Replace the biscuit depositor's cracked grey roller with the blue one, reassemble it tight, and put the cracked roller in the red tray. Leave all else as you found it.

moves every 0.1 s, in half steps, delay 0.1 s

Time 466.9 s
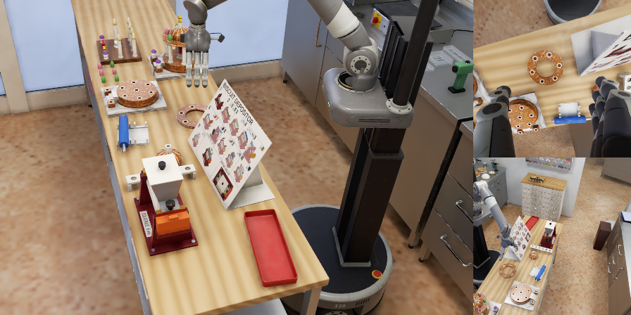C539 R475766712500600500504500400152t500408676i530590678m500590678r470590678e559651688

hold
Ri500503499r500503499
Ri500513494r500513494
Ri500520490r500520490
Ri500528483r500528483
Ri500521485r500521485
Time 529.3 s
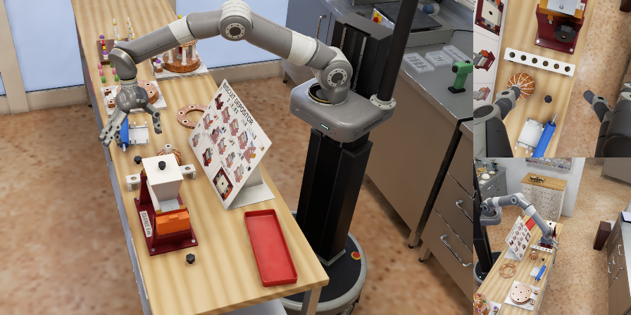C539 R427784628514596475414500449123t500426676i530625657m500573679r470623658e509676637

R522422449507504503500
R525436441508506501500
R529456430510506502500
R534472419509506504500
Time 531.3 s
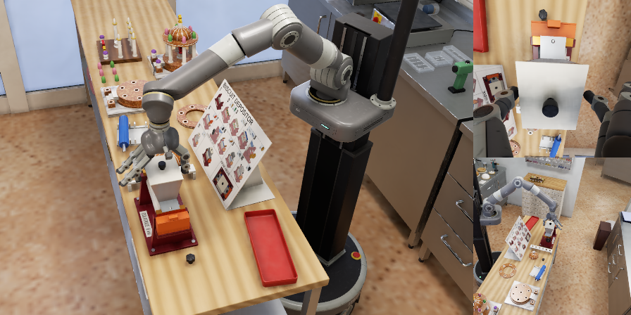C539 R455774565499600500405500467124t500425676i530625657m500573679r470623659e538662598

R500528500
R500522500
R500514500
R500508500
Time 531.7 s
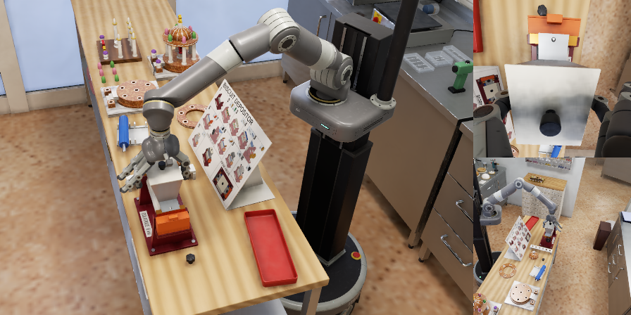C539 R455780566499600500405500467124t500425676i530625657m500573679r470623659e537665597

R500504500
hold
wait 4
R499500502
hold
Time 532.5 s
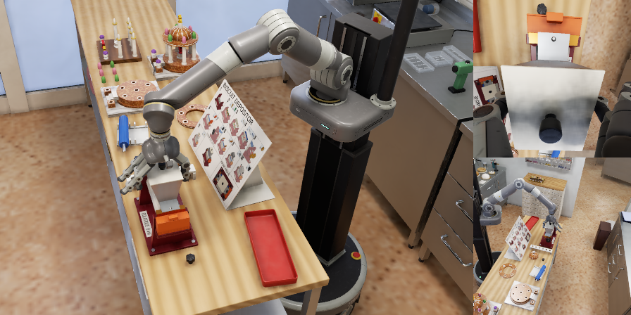C539 R455781566499600500405499468124t500425676i530625657m500573679r470623659e536665597

hold
hold
Rt500508500m500493500r500502498
Rt500512500m500489500
Rm500489500
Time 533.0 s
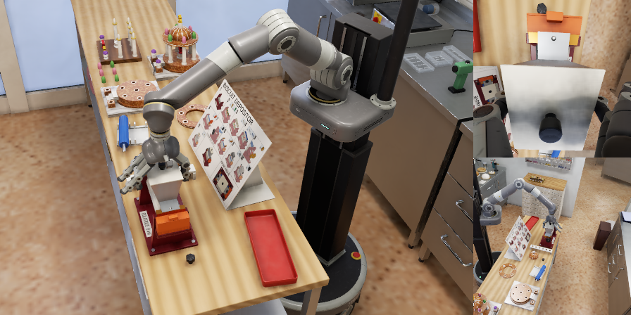C539 R455781566499600500405499467124t500426676i530625657m500573679r470623659e536665597

Rt500507500m500489500
Rt500504500m500489500
Rt500504500m500489500
Rt500507500m500489500
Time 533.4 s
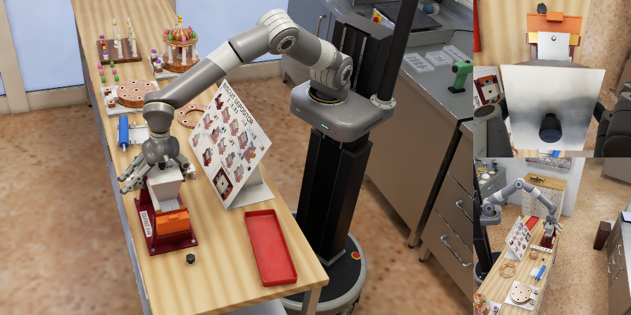C539 R455781566499600500405499467097t500437676i530625657m500557678r470622660e536665597

Rt500509500m500488500
Rt500509500m500488500
Rt500508500m500488500
Rt500508500m500488500
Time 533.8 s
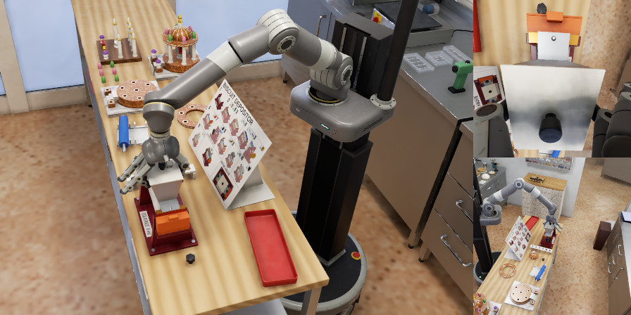C539 R455781566499600500405499467076t500445676i530625657m500543679r470622660e536665597

Rt500499499m500498499
Rt500505499i500498501m500489497r500501499
Rt500512498i500495505m500478494r500497502
R500498500t500518498i500493506m500472492r500493505
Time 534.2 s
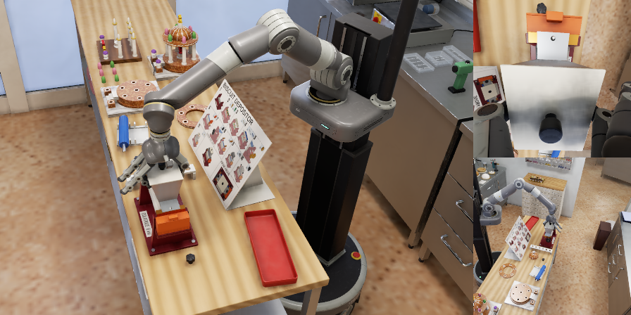C539 R455781566499600500405499468070t500447676i530624658m500540678r470622660e536665597

Rt500516498i500492506r500492506
R500492500t500517498i500492506m500470491r500495504
R500480500i500492506r500498501
R500474500i500492505m500470492
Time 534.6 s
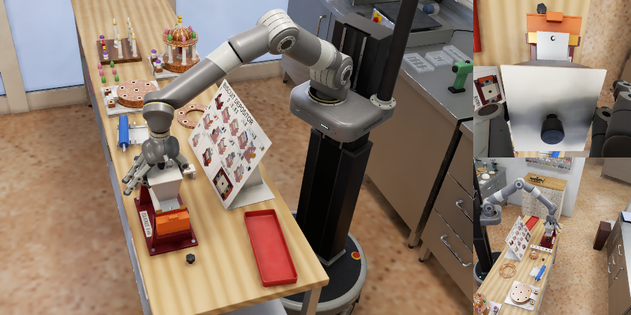C539 R455781566499600500405499468065t500451675i530614666m500539678r470608670e536665597

R502476501i500492505
R500480500i500492505r500502498
R500484500i500492505
R500490500
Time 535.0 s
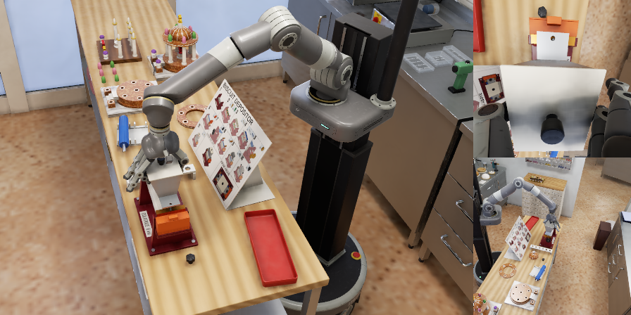C539 R454776566499600500405499467065t500451675i530604672m500539678r470603674e538663598

hold
hold
hold
R504490517e506494502
R505480536
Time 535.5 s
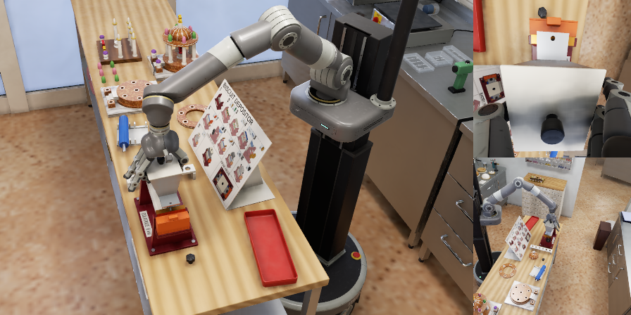C539 R454776566499600500405499467065t500451675i530599675m500539678r470602674e538663598

R508470557500498500500
R508464574
R510460585500496500500
R512456590
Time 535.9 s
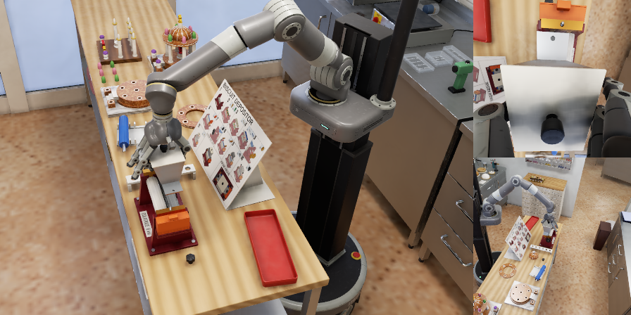C539 R456770577499600500406499467065t500452675i530599675m500539678r470602674e541656603

R513454593501496498500
R513456595501496498500
R513456595
R513454595500498500500
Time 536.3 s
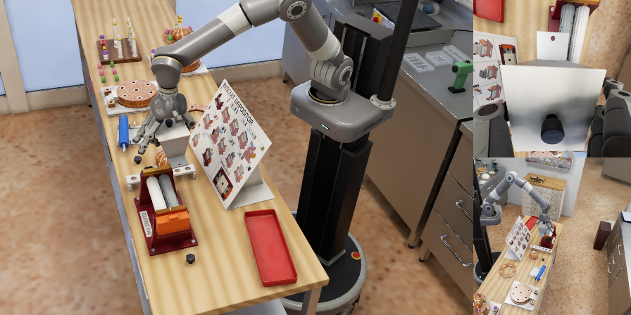C539 R458762595499600499407499464065t500451675i530599675m500539678r470602674e545646615

R513454593500496500500
R513456595501496498500
R510460596
R511464594503498499500
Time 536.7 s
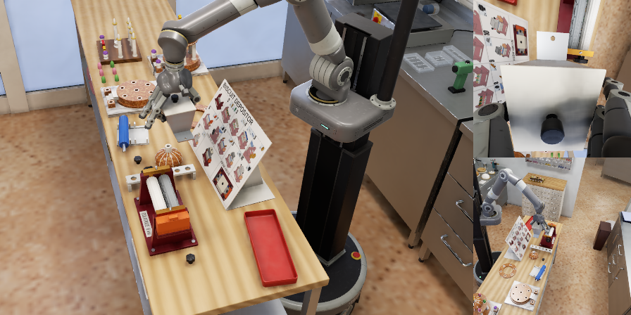C539 R461752619499600499408498461065t500452675i530599675m500539678r470602674e551639626

R514474596502496501500
R513482599500496500500
R512490603501496498500
R512494603
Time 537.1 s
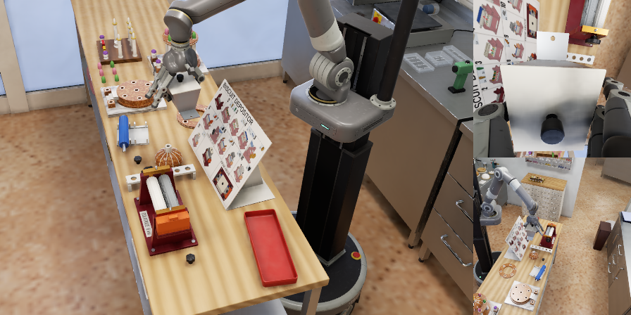C539 R464746641498600499409498459065t500452675i530599675m500539678r470602674e555635635

R514498602500498500500
R514498602500496500500
R514496602502496501500
R512498601502498501500
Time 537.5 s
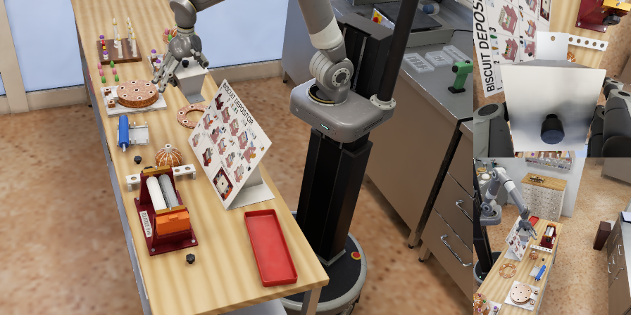C539 R467746664499600498410498456065t500452675i530599675m500539678r470602674e554634642

R512498601500498500500
R514498602500496500500
R512504601e476510523
R513514595502498501500e470514523
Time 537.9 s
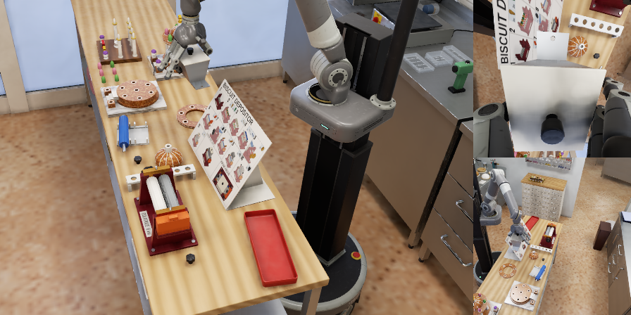C539 R470746687498600498412498453065t500452675i530599675m500539678r470602674e551635648

R512532586502496501500e464518527
R511546582
R511558577500498500500
R510566575499498502500
